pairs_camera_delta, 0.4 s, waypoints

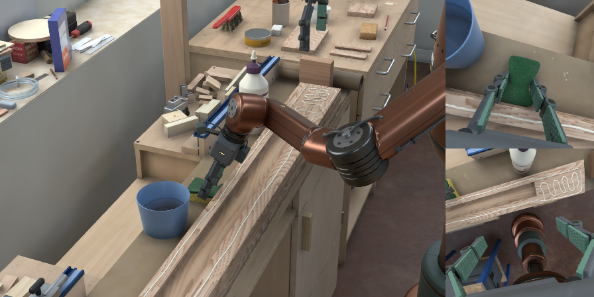R 239 -287 1970, 2 86 51, 39 -48 79, 138. L -35 97 1918, -34 71 61, 39 -48 78, 48. Camera 2021, -2 -86 -51

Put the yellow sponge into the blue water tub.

R: position x=-1 y=+0 z=+0 | L: position x=+19 y=-21 z=+37 rotation rx=-0.4 ry=+0.0 rz=-0.1 grip=-1
